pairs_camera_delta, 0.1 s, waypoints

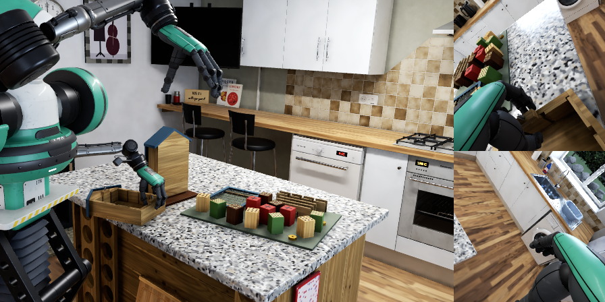R -78 -134 915, -5 97 23, 97 10 -22, 96, tips 15 -12 123, 21 106 124, 4 106 125, -13 107 122, -28 104 102. L -276 195 1544, -4 97 22, -93 -12 34, 34, tips 15 -22 124, 24 -71 126, 6 -71 125, -10 -40 66, -21 -39 60. Base. Camera 608, 5 -97 -23

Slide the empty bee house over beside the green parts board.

R: position x=+0 y=+1 z=-1 rotation rx=+0.0 ry=+0.0 rz=-0.1 | L: position x=-1 y=+0 z=+1 grip=-11 thumb thumb_x=+0 thumb_y=-5 thumb_z=+0 index index_x=+0 index_y=+8 index_z=+0 middle middle_x=+0 middle_y=+7 middle_z=+0 ring ring_x=+0 ring_y=+0 ring_z=+0 little little_x=+1 little_y=+0 little_z=-1 | base forward=+0 left=+0 turn_left=+0.0
